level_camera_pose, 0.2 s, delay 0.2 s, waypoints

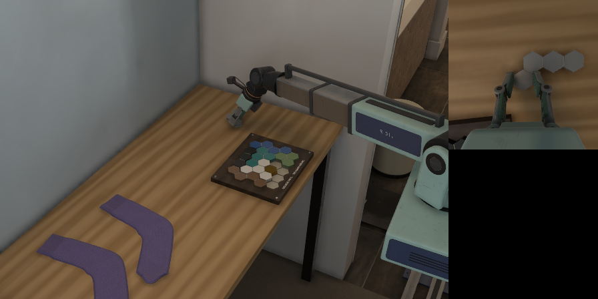R 50 1163 1786, -38 89 25, 56 0 83, 37. Base. Camera 1194, 0 59 81, 100 0 0
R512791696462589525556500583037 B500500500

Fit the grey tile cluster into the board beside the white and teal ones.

R514780691457589516534500594026 B500499500
